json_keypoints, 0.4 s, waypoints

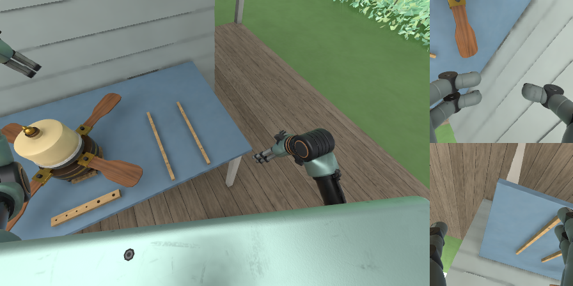R 417 -254 221, 48 10 -87, -59 77 -23, 126, tips 0 -75 146, 12 74 147, -12 74 147. L 609 492 512, 60 32 -73, 36 71 60, 42, tips 0 31 130, 12 -29 131, -12 -29 131. Base. Camera 120 -6 800, 50 -5 -87, -10 -99 0
{"right": {"points": [359.3, -266.1, 325.1, 459.8, -310.3, 237.5, 373.8, -197.2, 203.6], "thumb": [0.0, -74.9, 145.6], "index": [11.5, 73.7, 146.7], "middle": [-11.5, 73.7, 146.7]}, "left": {"points": [537.1, 454.0, 600.1, 620.3, 514.8, 531.0, 598.1, 470.1, 493.3], "thumb": [0.0, 30.5, 129.6], "index": [11.5, -29.2, 131.2], "middle": [-11.5, -28.9, 130.9]}, "base": [0.0, 0.0, 0.000]}

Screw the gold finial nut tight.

{"done": true}
